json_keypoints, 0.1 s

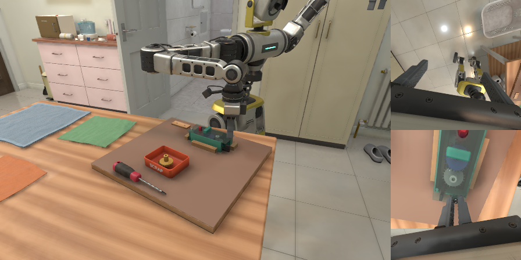R 263 -403 1003, 0 0 -100, -65 76 0, 10. L 386 265 1375, 0 0 -100, 0 -100 0, 110. Base. Camera 733 -957 1400, -67 57 -47, 65 76 0
{"right": {"points": [262.3, -402.4, 1122.8, 272.3, -413.9, 1002.9, 253.0, -391.5, 1002.8]}, "left": {"points": [386.1, 265.5, 1495.2, 386.1, 200.5, 1375.2, 386.0, 330.5, 1375.2]}, "base": [0.0, 0.0, 0.000]}

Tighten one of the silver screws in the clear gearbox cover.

{"right": {"points": [262.5, -402.3, 1122.9, 266.1, -416.2, 1003.0, 259.4, -389.2, 1002.9]}, "left": {"points": [386.1, 265.3, 1495.4, 386.1, 200.3, 1375.4, 386.0, 330.3, 1375.4]}, "base": [-0.1, 0.0, 0.000]}
